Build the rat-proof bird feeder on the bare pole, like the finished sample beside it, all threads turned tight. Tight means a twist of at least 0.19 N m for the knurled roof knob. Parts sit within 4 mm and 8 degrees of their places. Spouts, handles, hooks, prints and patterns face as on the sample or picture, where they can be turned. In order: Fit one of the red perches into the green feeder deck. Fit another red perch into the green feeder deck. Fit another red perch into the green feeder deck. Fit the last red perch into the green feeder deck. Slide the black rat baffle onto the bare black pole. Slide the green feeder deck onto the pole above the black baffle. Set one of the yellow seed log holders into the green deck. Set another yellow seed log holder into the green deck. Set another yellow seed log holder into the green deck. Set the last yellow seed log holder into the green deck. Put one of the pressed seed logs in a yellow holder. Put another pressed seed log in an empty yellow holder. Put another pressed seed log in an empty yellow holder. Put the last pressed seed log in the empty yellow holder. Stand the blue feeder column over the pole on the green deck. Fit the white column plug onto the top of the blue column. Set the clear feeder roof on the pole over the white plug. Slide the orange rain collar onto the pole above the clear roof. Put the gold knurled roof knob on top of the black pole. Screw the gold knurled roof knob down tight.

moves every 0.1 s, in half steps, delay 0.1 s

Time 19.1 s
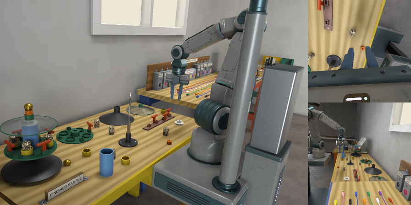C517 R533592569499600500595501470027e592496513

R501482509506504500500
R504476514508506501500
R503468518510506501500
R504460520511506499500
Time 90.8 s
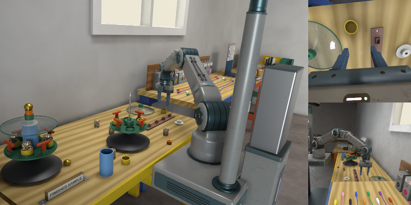C517 R523625651500600501583500444051e543543568

R508540539
R501526515
R499512504
hold
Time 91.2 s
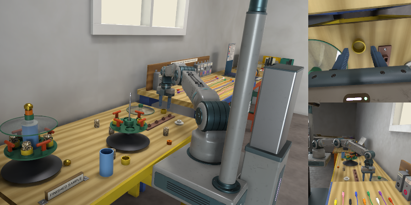C517 R526633661500600501583500444051e544563575

hold
hold
R498512499
R498526499499500502500
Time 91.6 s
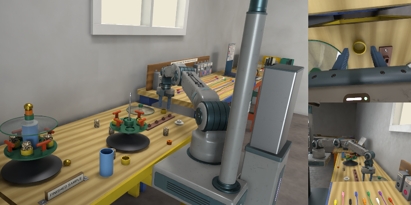C517 R526633661500600501583500444051e543563575

R498532499
R500526500
R500518500
R500512500
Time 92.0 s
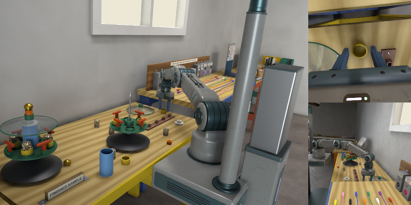C517 R525638661500600501583501444051e544566575

hold
hold
R500498500500500500482
hold
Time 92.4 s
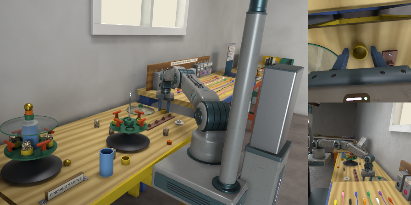C517 R525640661500600501583501444051e543567575

hold
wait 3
R499482497
R496462492
R483440469
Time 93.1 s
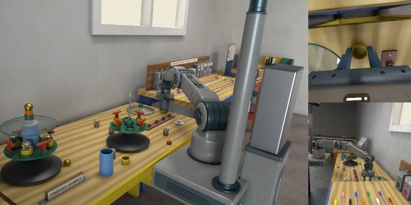C517 R525639661500600501583501444037e543566575

R468432439
R452428410
R443434393
R437444384e482378427
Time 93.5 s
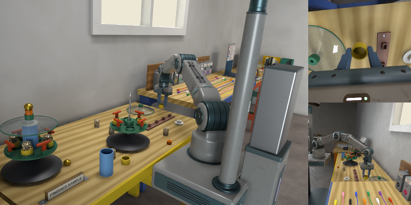C517 R520626650499600502583501444037e541543568

R437452380
R437456378
R435458377
R435458377
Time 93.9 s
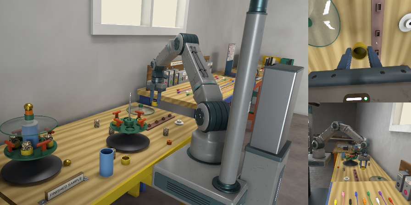C517 R507616627499600502583502444037e537520552

R438458376
R440456377
R440456377
R442456377
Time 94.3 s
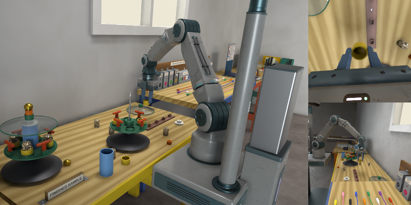C517 R495608603499600502583502444037e534506535

R444458376
R447460375
R449468375e511468434
R453492387
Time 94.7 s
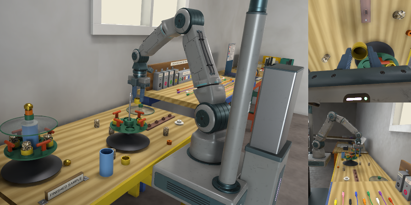C517 R484599578499600501583502444037e534497519

R459518406
R471550434
R484568459
R494564481
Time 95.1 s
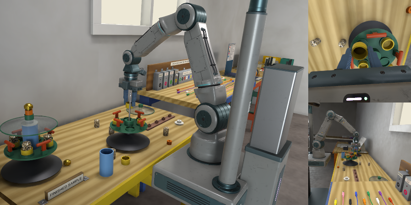C517 R475602558499600501583502444037e533495512

R497544495
R498522499
hold
hold
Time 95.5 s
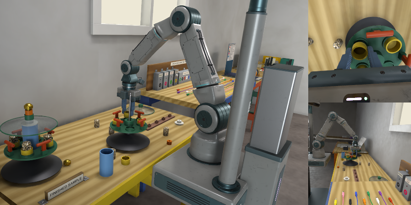C517 R474611556499600501583501444037e529497514

hold
R502500501
R502504501498500499500
R503508499
R502510501
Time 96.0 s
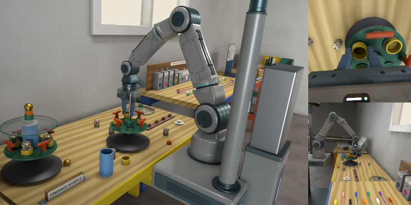C517 R475612556499600500583501444037e529497515

R500510500
R500512500
R500512500
R500512500
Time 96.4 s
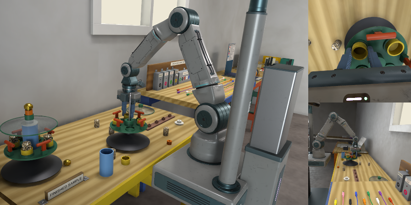C517 R475615556499600500583501444037e528498516

hold
hold
hold
R500500500499500502510
R500500500499500502508
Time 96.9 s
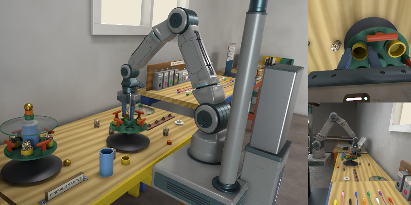C517 R475616556499600500583501444037e527499516

hold
hold
R500496500
R500482500
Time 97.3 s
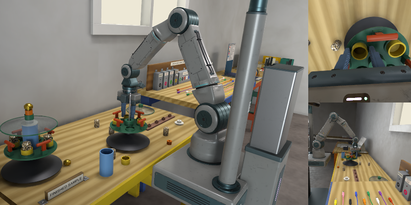C517 R475616556498600500583501444045e528499516

R499460502
R502428501500492500500
R507400498500482500507
R517382493497470501500
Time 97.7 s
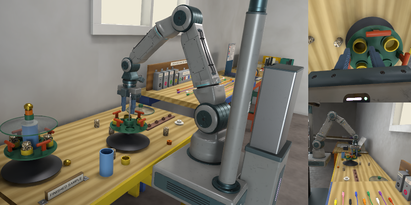C517 R475606556498600500585501447047e531496513

R527384488496462501500
R541404478496458501500
R554434470496458501500
R570472460496454501500
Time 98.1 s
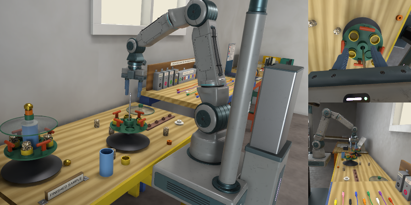C517 R481585553498600497595501470052e542490504

R581506453496450501500
R582536443494444500500
R571552433494440500500
R546564425494438498500
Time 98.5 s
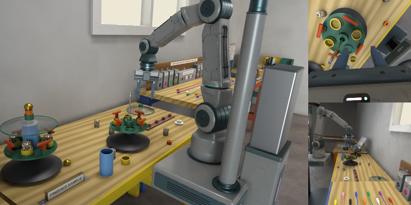C517 R495585544498600494600502500052e552487493

R520568416494436498500
R494568411495436496500
R472566413495438496500
R454562415495438496500
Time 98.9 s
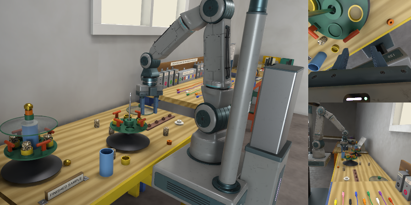C517 R500600526504600491588500547052e552486490

R443560418494440498500
R439560418496442499500
R438562420497446497500
R439568423497450497500
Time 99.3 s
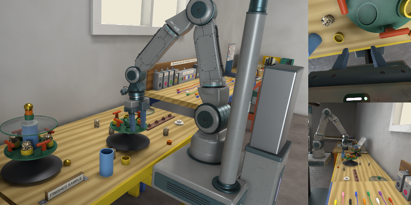C517 R488613509510599492562500579052e541489497

R446574429497458497500
R461574445498466499500e412542530
R477566461498476499500
R492550480500486500500
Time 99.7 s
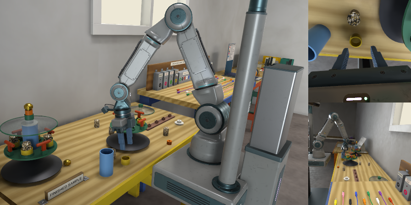C517 R479627496515599494537500593052e522497503

R499532491500494500500
R501514498
hold
hold
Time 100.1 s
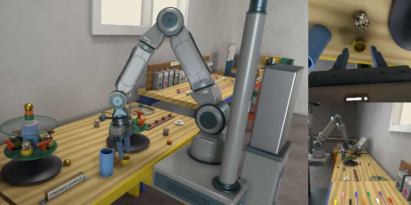C517 R478633494515599494533500594052e515501505

R500502500
R503512499
R507524498
R507530498
R506528500
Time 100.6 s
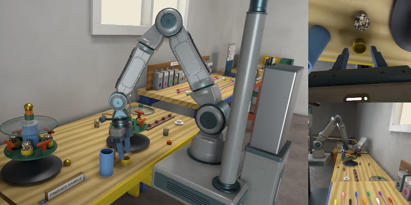C517 R479635494515599494533500594052e513502505

R504520499
R503512499
R500504500
hold
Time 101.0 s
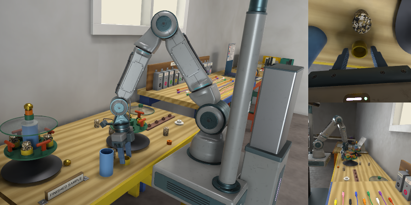C517 R479640494515599494533500594052e510504506

R500500500500500500481
R500500500
hold
hold
